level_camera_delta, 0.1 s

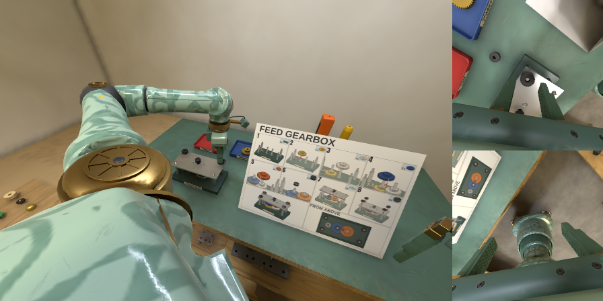R 295 275 41, 0 100 0, 47 0 -88, 110. L -22 403 469, -1 100 1, -3 1 -100, 38. Base. Head 62 39. Camera 524, 0 63 78, 100 0 0

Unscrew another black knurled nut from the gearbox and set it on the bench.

R500500500 L500503500500500500500 B500500500
